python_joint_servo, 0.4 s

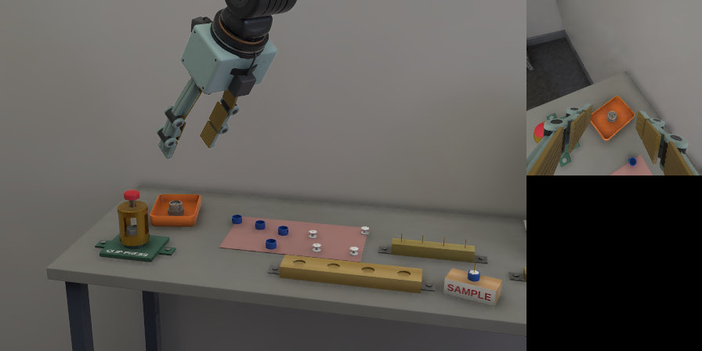R joints 36 41 115 -2 -12 1, 748 -522 168, 47 -33 -82, -58 -82 0, 80. Torso joints 151. Camera 331 643 544, 22 -91 -34, -97 -23 0
arm.servo_j([0.632, 0.722, 2.007, -0.039, -0.201, 0.021])
arm.gripper.move(0.080)
torso.move(0.151)

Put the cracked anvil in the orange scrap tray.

arm.servo_j([0.632, 0.718, 2.007, -0.050, -0.191, 0.032])
